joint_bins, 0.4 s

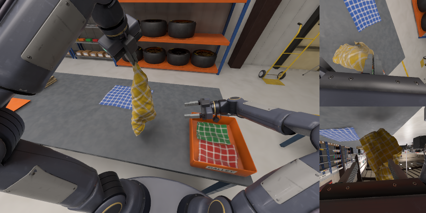R joints 18 27 18 98 48 67 -116, 469 -63 1044, 0 95 -31, -100 0 0, 77. L joints -38 3 1 63 -34 95 -99, 422 176 1312, 54 -1 -84, 71 -54 46, 3. Torso joints 452. Base. Head 10 45. Camera 52 14 1469, 70 12 -71, 17 -98 0

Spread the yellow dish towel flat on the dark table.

128 128 128 128 128 128 128 179 130 127 129 128 129 130 89 0 128 128 128 128 128 128
